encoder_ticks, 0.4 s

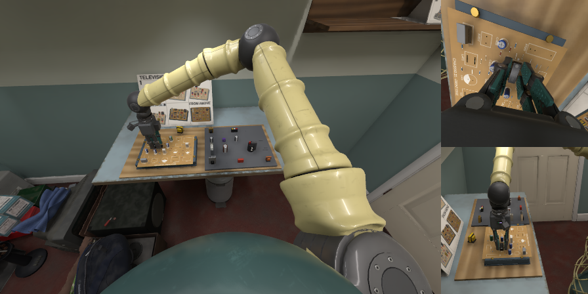R joints 112 17 55 91 -67 -63 -7, 780 21 63, 0 0 -100, 94 -35 0, 21. Torso joints 577. Camera 123 -34 627, 63 -29 -72, -42 -91 0
3324,2246,2674,3088,1288,1327,1963,21,577

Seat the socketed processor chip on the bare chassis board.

3327,2251,2685,3089,1287,1315,1963,21,578
